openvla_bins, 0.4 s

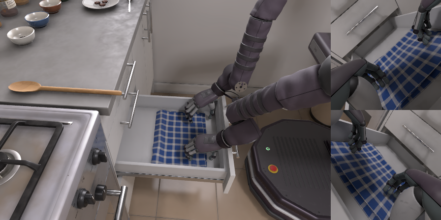R 162 38 1093, -7 70 71, -96 14 -24, 78, tips 15 -4 140, 21 88 141, 4 89 141, -13 89 136, -28 91 121. L 145 181 959, -7 67 74, 96 23 -12, 61, tips 15 -4 140, 21 -80 141, 4 -80 141, -12 -80 136, -27 -82 121. Camera 1334, 0 -69 -73

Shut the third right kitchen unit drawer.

138 98 95 128 128 128 175 128 128 128 128 128 128 128 128 128 128 128 128 128 128 128 138 98 95 128 128 128 135 128 128 128 128 128 128 128 128 128 128 128 128 128 128 128
